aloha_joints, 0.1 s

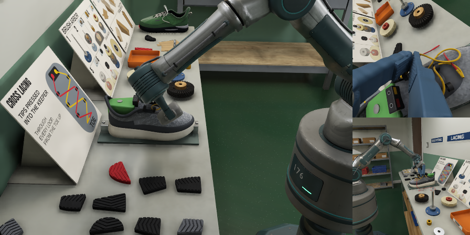R joints 7 42 86 -55 78 3, 578 -269 972, -29 -77 -57, -39 64 -66, 0. Torso joints 118. Base. Camera 849 650 1502, -29 -79 -54, -94 34 2
[0.125, 0.739, 1.502, -0.957, 1.364, 0.047, 0.00, 0.118, 0.000, 0.000, 0.000]

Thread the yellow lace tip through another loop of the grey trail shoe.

[0.132, 0.731, 1.503, -0.940, 1.339, 0.068, 0.00, 0.118, 0.000, 0.000, 0.000]
